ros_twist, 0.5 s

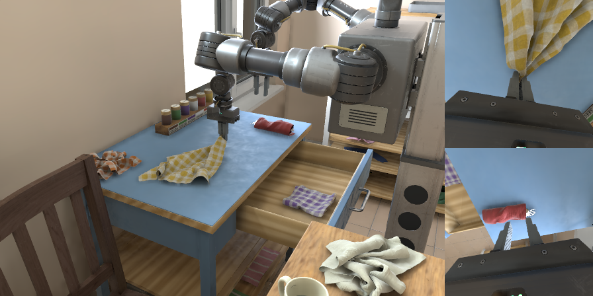R 507 -200 922, 0 0 -100, 100 0 0, 30. L 541 45 808, -1 0 -100, 100 0 -1, 3. Base. Camera -115 1179 1385, 46 -78 -43, -87 -50 -1

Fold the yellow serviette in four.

right_twist: {linear: {x: 0.000, y: 0.000, z: 0.000}, angular: {x: 0.00, y: 0.00, z: 0.00}}
right_gripper: {position: 0.030}
left_twist: {linear: {x: 0.000, y: -0.019, z: 0.000}, angular: {x: 0.00, y: 0.00, z: 0.00}}
left_gripper: {position: 0.006}
cmd_vel: {linear: {x: 0.000, y: 0.000}, angular: {z: 0.000}}
